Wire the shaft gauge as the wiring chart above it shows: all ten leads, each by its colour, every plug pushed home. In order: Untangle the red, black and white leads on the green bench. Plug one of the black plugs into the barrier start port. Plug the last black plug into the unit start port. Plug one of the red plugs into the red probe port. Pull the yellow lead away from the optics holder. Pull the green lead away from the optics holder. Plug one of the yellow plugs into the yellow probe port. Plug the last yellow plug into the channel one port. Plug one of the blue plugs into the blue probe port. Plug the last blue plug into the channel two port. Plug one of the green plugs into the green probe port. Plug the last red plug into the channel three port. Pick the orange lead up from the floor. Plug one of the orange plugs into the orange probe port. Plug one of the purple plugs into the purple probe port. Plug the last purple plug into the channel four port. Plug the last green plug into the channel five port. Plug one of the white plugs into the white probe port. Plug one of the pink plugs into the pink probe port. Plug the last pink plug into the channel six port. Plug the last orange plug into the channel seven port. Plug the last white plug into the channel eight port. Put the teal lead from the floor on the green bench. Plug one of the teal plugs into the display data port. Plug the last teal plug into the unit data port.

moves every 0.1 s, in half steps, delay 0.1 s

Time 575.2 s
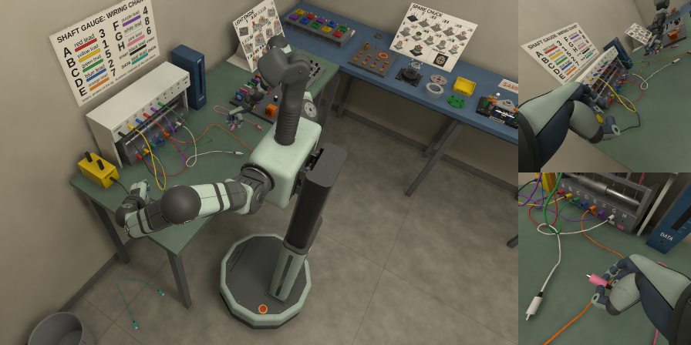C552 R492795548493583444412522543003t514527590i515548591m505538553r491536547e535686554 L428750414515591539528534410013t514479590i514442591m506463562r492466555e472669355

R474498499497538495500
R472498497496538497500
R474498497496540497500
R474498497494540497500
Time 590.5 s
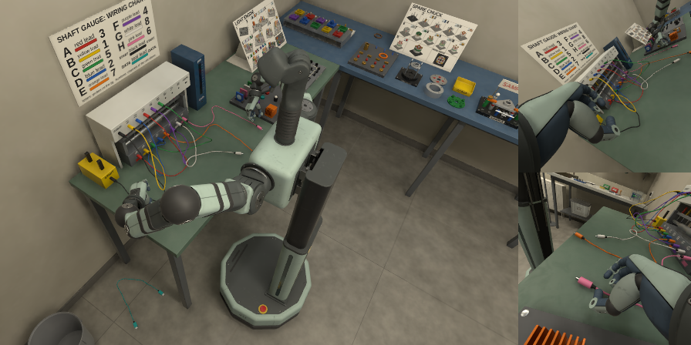C552 R522801572537586464431500428014t514521591i514558591m505537563r492534556e547717564 L428750415515591539528534410013t514479590i514442591m506463562r492466555e472669355

hold
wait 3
R501498496
hold
R501498496
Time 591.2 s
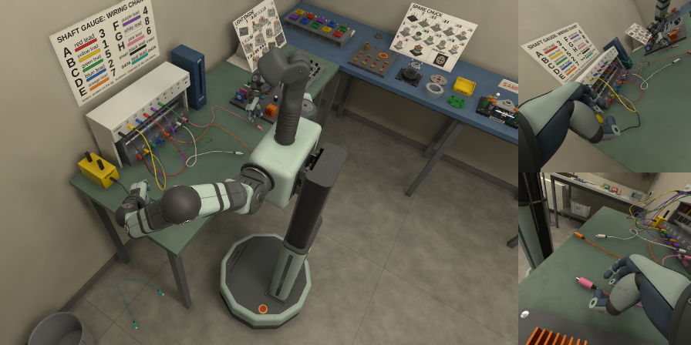C552 R522801572537586464431500428014t514521591i514558591m505537563r492534556e547717564 L428750414515591539528534410013t514479590i514442591m506463562r492466555e472669355

hold
hold
R507508487502498500500
R511518476
R512524472502498502500
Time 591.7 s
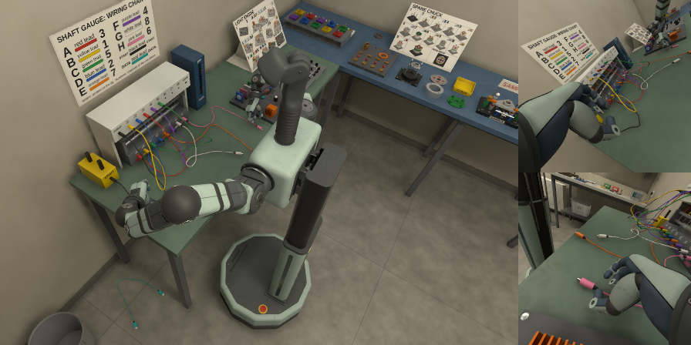C552 R523803570538586465432501427014t514521591i514558591m505537563r492534556e545716564 L428750415515591539528534410013t514479590i514442591m506463562r492466555e472669355

R511526476500498502500
R509526483500498500500
R508524491
R505520495
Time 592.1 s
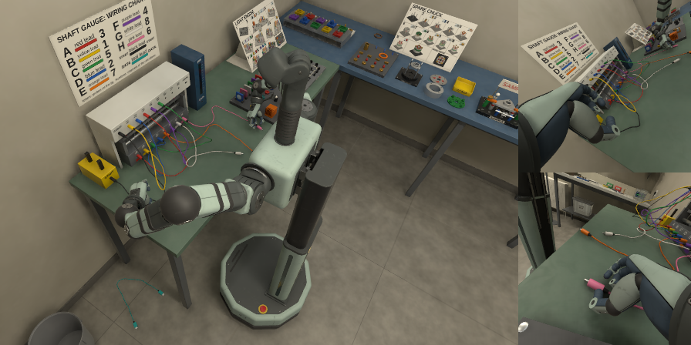C552 R525808566538586466432500426014t514521591i514558591m505537563r492534556e544718563 L428750414515591539528534410013t514479590i514442591m506463562r492466555e472669355

R505516497
hold
R502502498
hold
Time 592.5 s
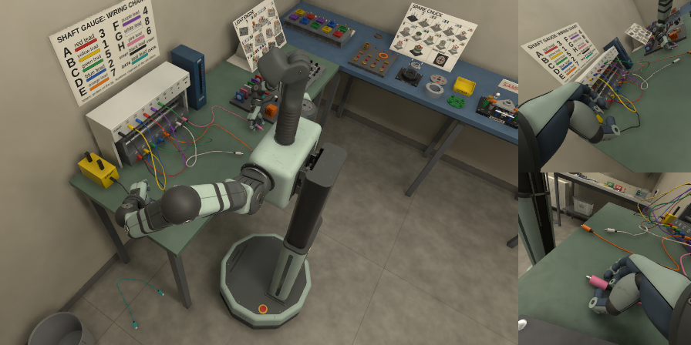C552 R525811566538586466432500426014t514521591i514558591m505537563r492534556e544721563 L428750414515591539528534410013t514479590i514442591m506463562r492466555e472669355

hold
R502498498t500502500i500499500
R502496498t501505500i501495500
hold
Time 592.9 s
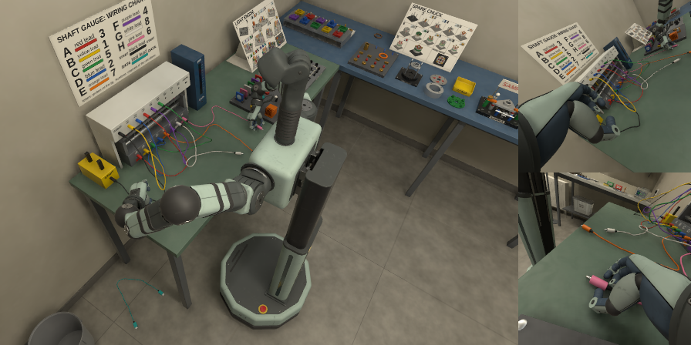C552 R525811566538586466432500426013t514522591i514557591m505537563r492534556e544721563 L428750414515591539528534410013t514479590i514442591m506463562r492466555e472669355

Ri500495500
Rt500502500i500495500
hold
R500498498t500502500i501495500
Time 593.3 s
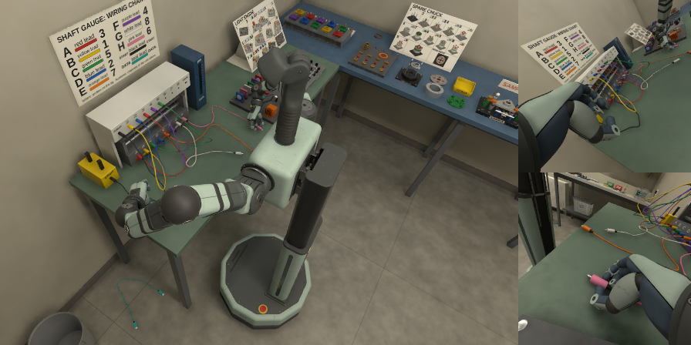C552 R525810566538586466432500426005t515526591i515551592m505537563r492534556e544720563 L428750414515591539528534410013t514479590i514442591m506463562r492466555e472669355

R500496498t500499499i500499499r500500499
R502486498t500504497i501496497m500500498r500500498
R502474498t501508495i502492495m500500497r500500497
R500462498t501509496
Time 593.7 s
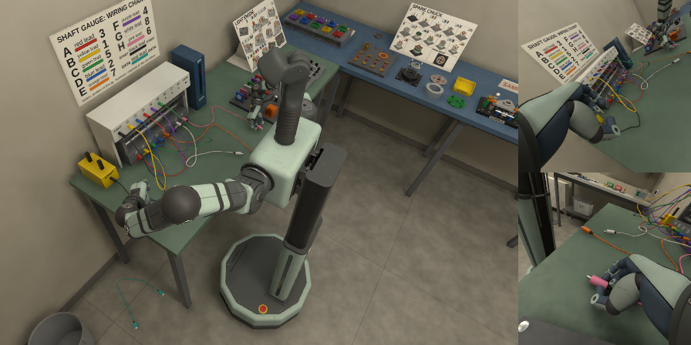C552 R525808566538586466432500426003t515527589i516549590m505537561r492534554e544718563 L428750415515591539528534410013t514479590i514442591m506463562r492466555e472669355

R501458496t501509497i501491496m500500497r500500498
R502470498r500500498
R502488498t501510496i501491496m500500497r500500498
Rr500500498
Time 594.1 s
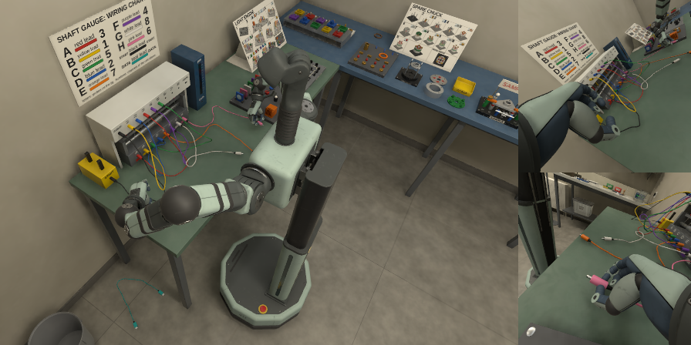C552 R525802566538586466432500426002t515527590i515548591m505537558r492534552e543713563 L428750414515591539528534410013t514479590i514442591m506463562r492466555e472669355

hold
R500498498t501512495i502489494m500500498r500500498
R494488497502508498500t502514493i503487492m500500498r500501498
R486476497503516496500i502486492m500500498r500501498
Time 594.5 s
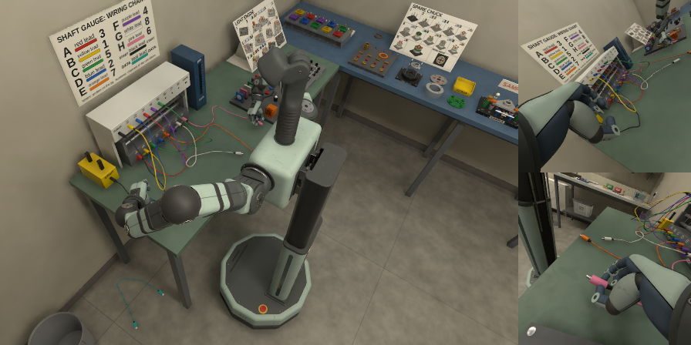C552 R525802566537586465431501428002t515528590i516548591m505537555r492535549e543711563 L428750415515591539528534410013t514479590i514442591m506463562r492466555e472669355

R476464495505526497500t502515492i502485491m500501498r500501498
R471456494505534495500
R467450493505538493500
R467450493505538493500
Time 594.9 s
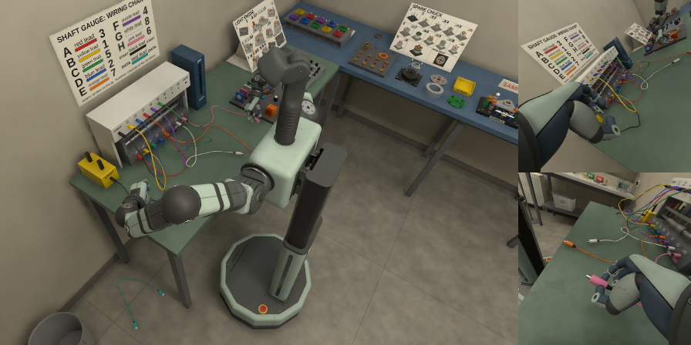C552 R520795565533586461419505442003t515528590i516548592m505538553r492536547e544704562 L428750414515591539528534410013t514479590i514442591m506463562r492466555e472669355

R466448495505538493500
R466448495506538491500
R466450495504538491500
R467450493502538490500
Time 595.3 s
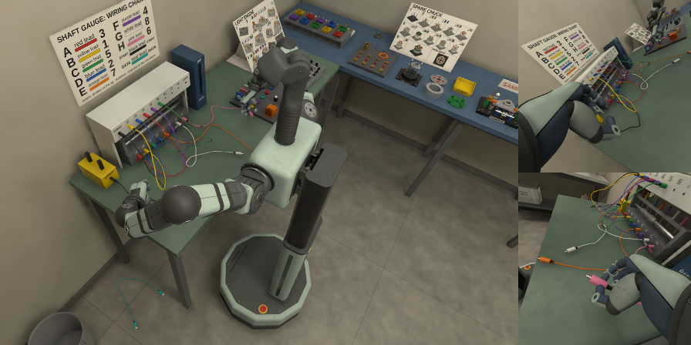C552 R511783564526586456406513470003t515528590i516548592m505538553r492536547e545688558 L428750414515591539528534410013t514479590i514442591m506463562r492466555e472669355

R467450493502538492500
R466450495502538492500
R467452493502538490500
R467456492502538490500
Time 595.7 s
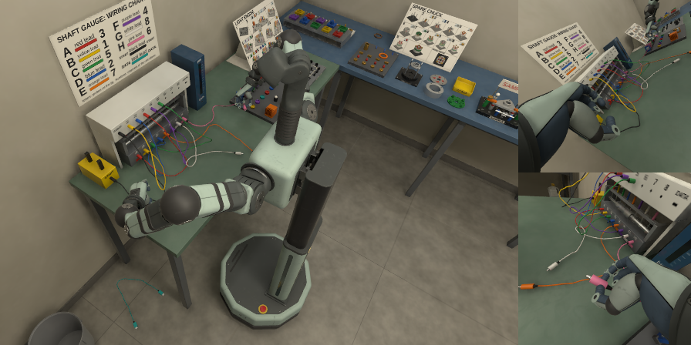C552 R505774563519585451402518493003t515528590i516548592m505538553r492536547e546680554 L428750414515591539528534410013t514479590i514442591m506463562r492466555e472669355

R468464488500538490500
R468470486500538492500
R469476484500538492500
R469480484498538491500
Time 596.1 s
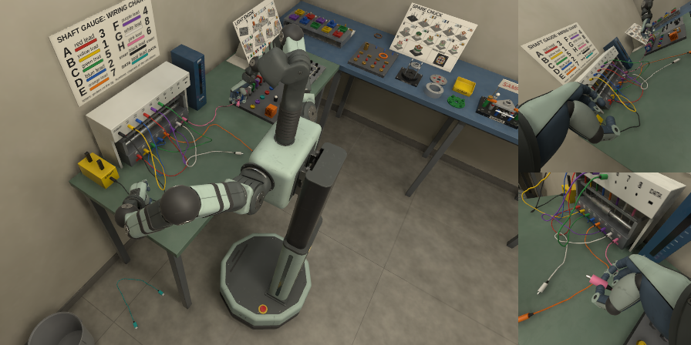C552 R497767560511584447405525520003t515528590i516548592m505538553r492536547e546671548 L428750414515591539528534410013t514479590i514442591m506463562r492466555e472669355

R469480482498538491500
R469480482498538491500
R469480482498538491500
R469480482495538493500
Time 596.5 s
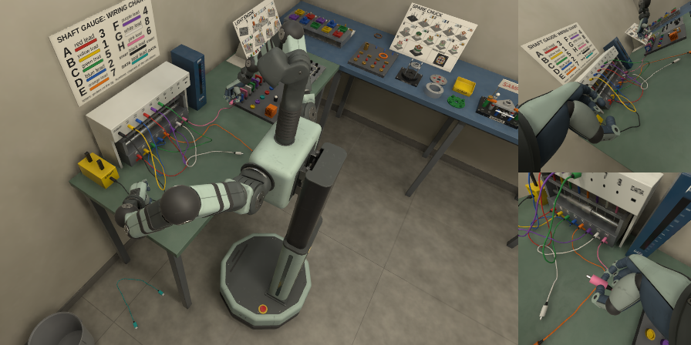C552 R490763556501582443416532544003t515528590i516548592m505538553r492536547e545665542 L428750414515591539528534410013t514479590i514442591m506463562r492466555e472669355

R471480482495538493500
R471482482495538493500
R469480482493538493500
R469480482493538495500t503515492r500501499
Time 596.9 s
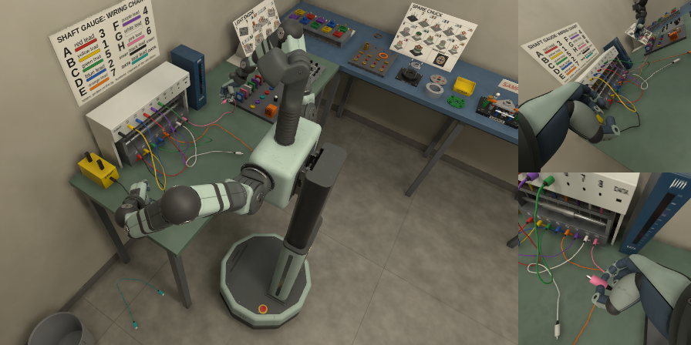C552 R482759552488580441436539566003t515528590i516548592m505538553r492536547e542659535 L428750414515591539528534410013t514479590i514442591m506463562r492466555e472669355

R469480482493538495500
R471480480493538495500
R471480480493538495500
R469482482493538497500
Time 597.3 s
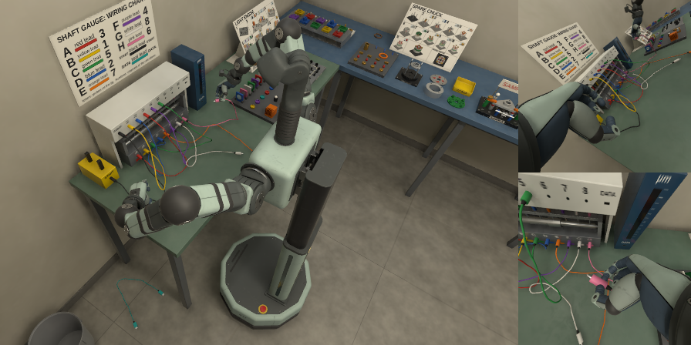C552 R476755548477578442455544577003t515528590i516548592m505538553r491537546e540656530 L428750414515591539528534410013t514479590i514442591m506463562r492466555e472669355

R469482482491538496500
R469480482491538496500
R469482482490538498500
R469484482492538498500
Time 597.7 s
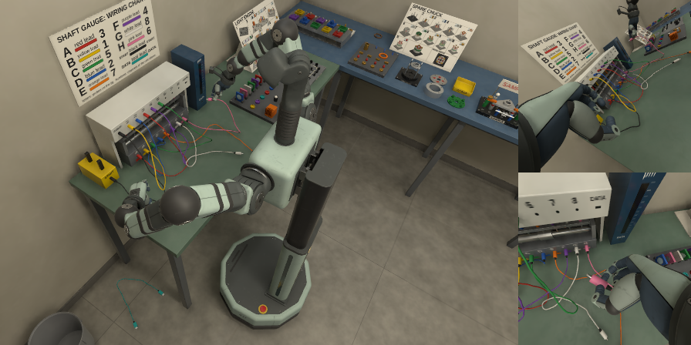C552 R468751544462575446481551584003t515528590i516548592m505538553r491537546e536653522 L428750414515591539528534410013t514479590i514442591m506463562r492466555e472669355

R465492481492538498500
R459498482490538500500
R453506481490538500500
R451510482490540500500
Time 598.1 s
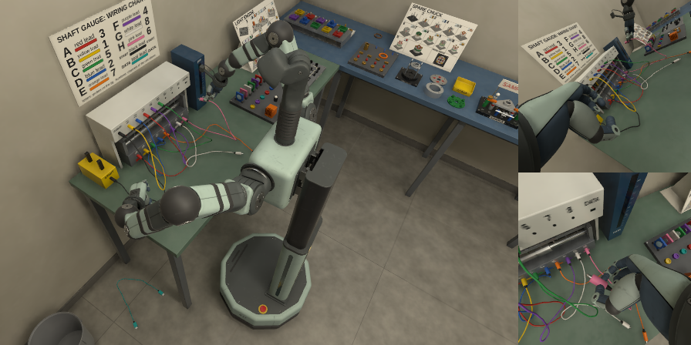C552 R458750540449572453504557582003t515528590i516548592m505538553r492537546e530654518 L428750414515591539528534410013t514479590i514442591m506463562r492466555e472669355

R449512482492540500500
R449512482491538502500
R449512480491538504500
R451512482491538504500
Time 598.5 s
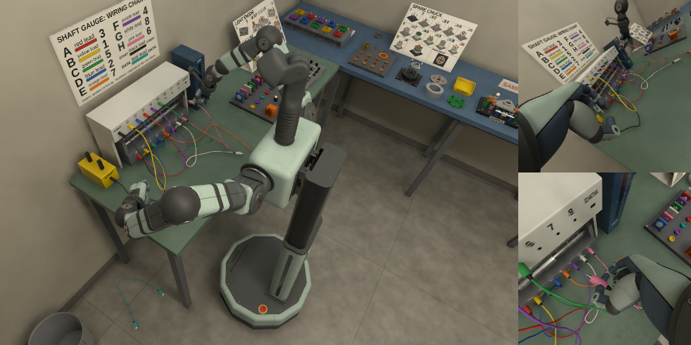C552 R447753536436569464526562574003t515528590i516548592m505538553r492537546e521658515 L428750414515591539528534410013t514479590i514442591m506463562r492466555e472669355

R450510486493534505500
R451510492493530503500
R450506506495520503500
R451502519498512502500
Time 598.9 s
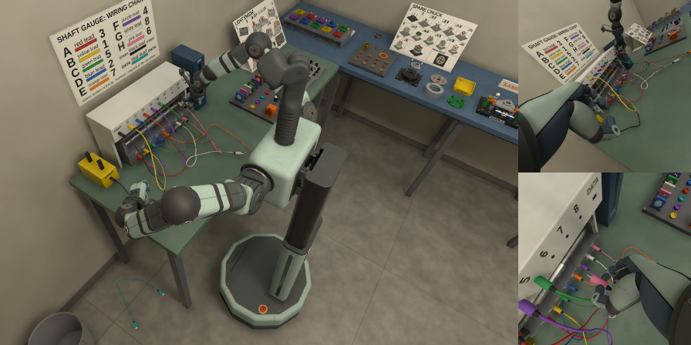C552 R437755535429566475539566564003t515528590i516548592m505538553r491537546e515662513 L428750414515591539528534410013t514479590i514442591m506463562r492466555e472669355

R461500523
R472500519
R487498512
hold
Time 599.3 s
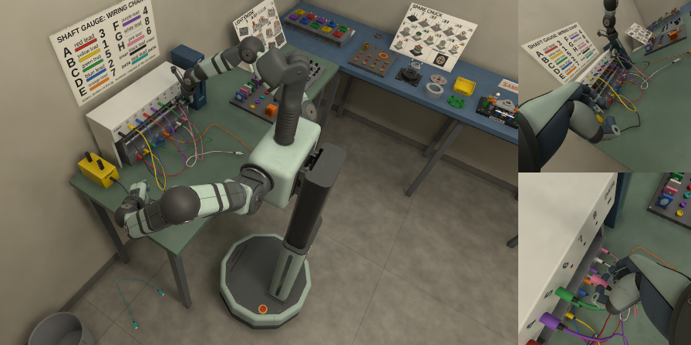C552 R428755539428566477540567563003t515528590i516548592m505538553r492537546e509667514 L428750414515591539528534410013t514479590i514442591m506463562r492466555e472669355

R504498501
hold
hold
Rt504515493i503485490
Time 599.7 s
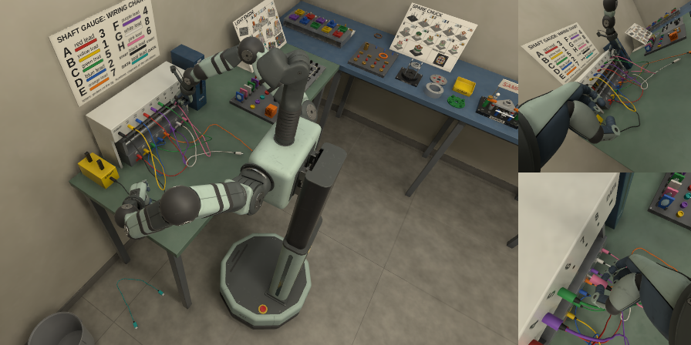C552 R428755539428565477540567563003t515528590i516548592m505538553r491537546e509667514 L428750414515591539528534410013t514479590i514442591m506463562r492466555e472669355

R504500503
R506500503
R506500503
hold
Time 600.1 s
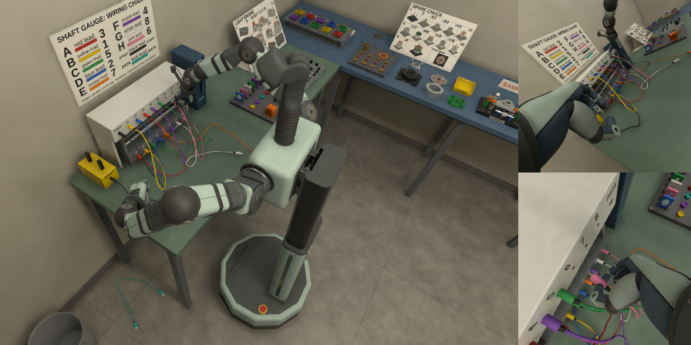C552 R429755539428565477540567563002t518528590i515548592m505538553r491537546e509667515 L428750414515591539528534410013t514479590i514442591m506463562r492466555e472669355

hold
hold
hold
hold
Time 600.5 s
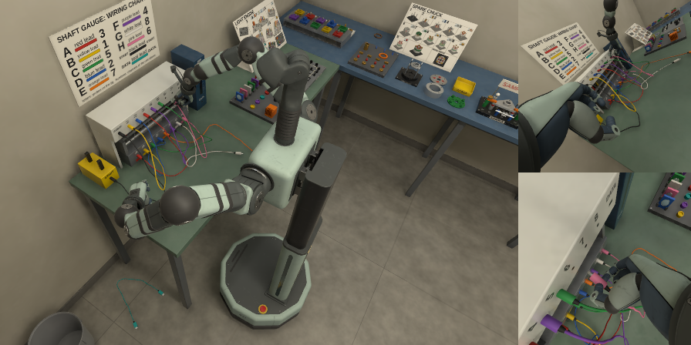C552 R429755539428565477540567563002t518528590i515548592m505538553r491537546e509668515 L428750414515591539528534410013t514479590i514442591m506463562r492466555e472669355

Rt500514493
hold
hold
hold
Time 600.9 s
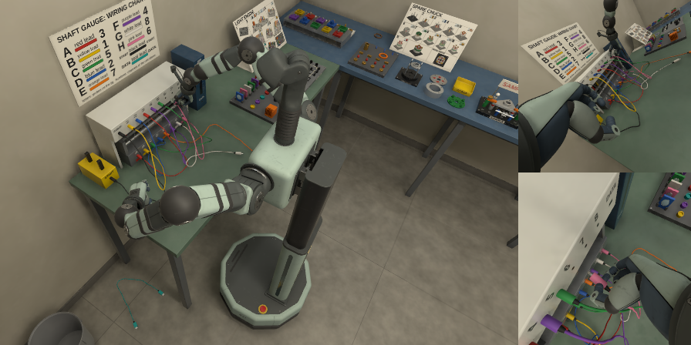C552 R429755539428565477540567563002t518528590i515548592m505538553r491537546e509668515 L428750414515591539528534410013t514479590i514442591m506463562r492466555e472669355

hold
hold
hold
hold
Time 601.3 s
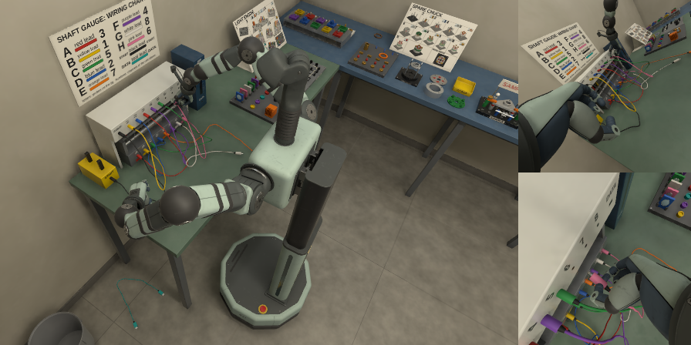C552 R429755539428565477540567563002t518528590i515548592m505538553r491537546e509668515 L428750414515591539528534410013t514479590i514442591m506463562r492466555e472669355

hold
hold
R497498507498486498500
R487498512495474495500
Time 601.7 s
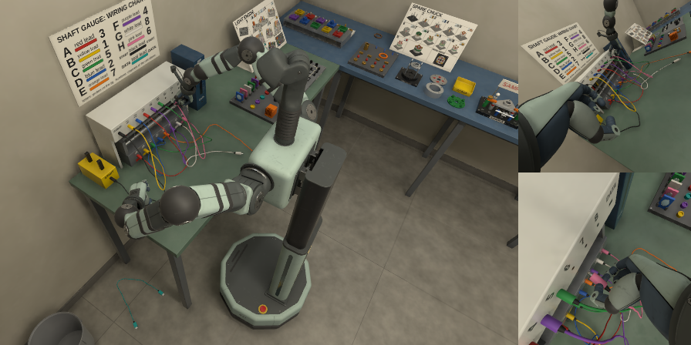C552 R429755539428566476540567563002t518528590i515548592m505538553r491537546e509668515 L428750414515591539528534410013t514479590i514442591m506463562r492466555e472669355

R484500517493468493500
R485500515495470493500
R487498512497480495500
R490498508t499514493
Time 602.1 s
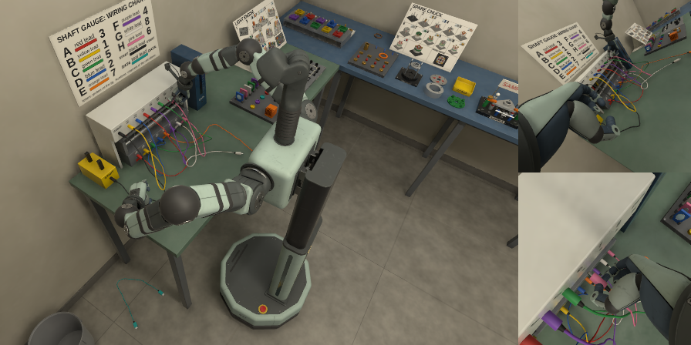C552 R425755542439568459529567568002t517528590i515548592m505538553r491537546e507673519 L428750414515591539528534410013t514479590i514442591m506463562r492466555e472669355

R493498507
R495498505
hold
hold
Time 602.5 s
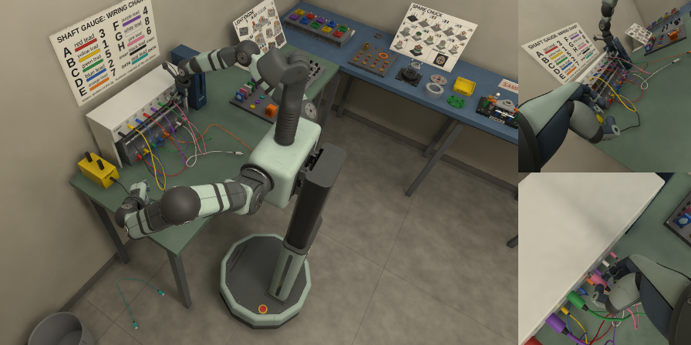C552 R423755543440568459529567568002t516528590i515548592m505538553r491537546e506674520 L428750414515591539528534410013t514479590i514442591m506463562r492466555e472669355

R500498502
hold
Rt501515492i504484488
R495496503t501516491i504483487
R491494506
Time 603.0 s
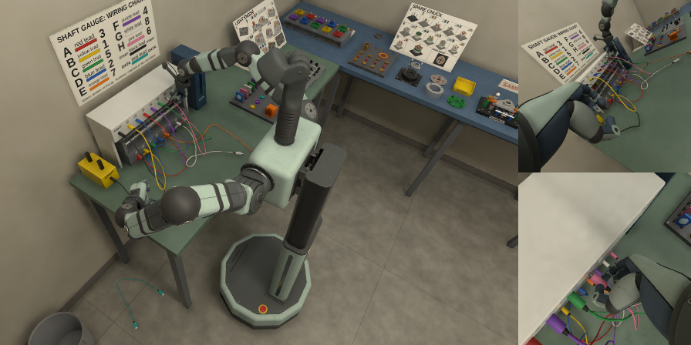C552 R423755543440568458529567568002t516528590i515548592m505538553r491537546e506675520 L428750414515591539528534410013t514479590i514442591m506463562r492466555e472669355

R486494508
R484492507
R484492507
R484492507
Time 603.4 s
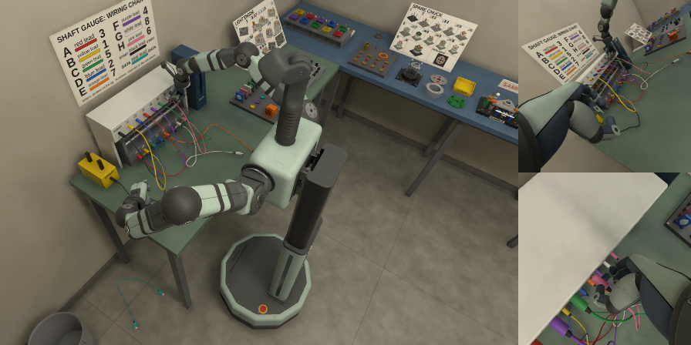C552 R422755544440568458529567568002t515528590i515549592m505538553r491537546e504676520 L429750414515591539528534410013t514479590i514442591m506463562r492466555e472669355

R487494506
hold
R491492504
hold
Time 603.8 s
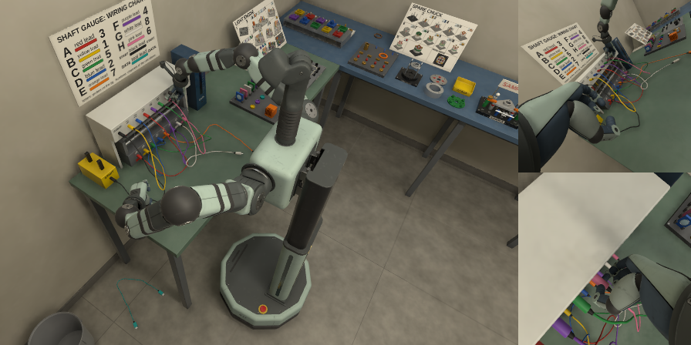C552 R421755544440568458530567568002t514529590i515549592m505538553r491537546e504677520 L429750414515591539528534410013t514479590i514442591m506463562r492466555e472669355

R493494505
R495496503
R498496502
R500496502
hold
R498496502502500502500
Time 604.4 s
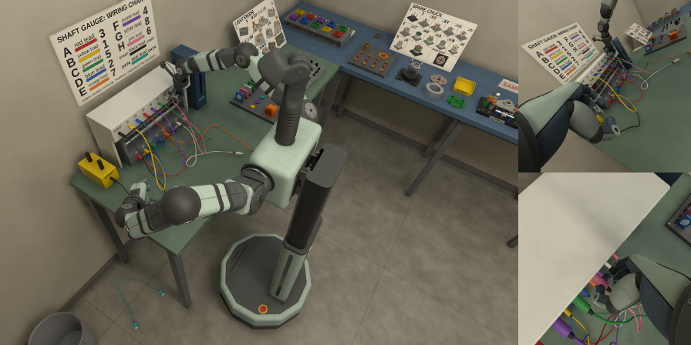C552 R421755544440568459529567568002t514528590i515548592m505538553r491537546e504676520 L428750414515591539528534410013t514479590i514442591m506463562r492466555e472669355

hold
hold
Rt502512495i503486491
Rt501504498i501495497
Rt500499500i500500501
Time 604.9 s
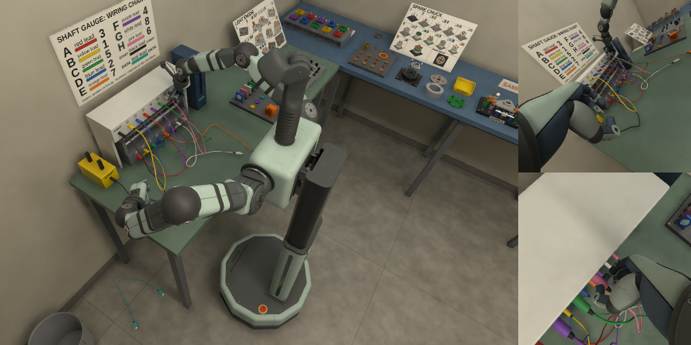C552 R421755544439568459529567568002t515528590i515549592m505538553r492537546e504676520 L428750414515591539528534410013t514479590i514442591m506463562r492466555e472669355

R498498502i500501500
Rt500499500
Rt500499500i500500499
Rt500497500i500502499
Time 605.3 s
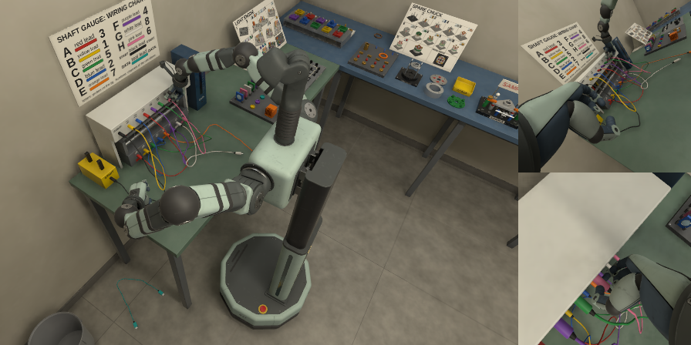C552 R420755544439568459529567569005t514526590i515551592m505538553r491537546e504676520 L428750414515591539528534410013t514479590i514442591m506463562r492466555e472669355

Rt499493500i499508499m500499503r500499502
Ri499509499m500499506r500498505
Rt500497500i499506500m500499506r500498506
Ri500501500m500500505r500498505
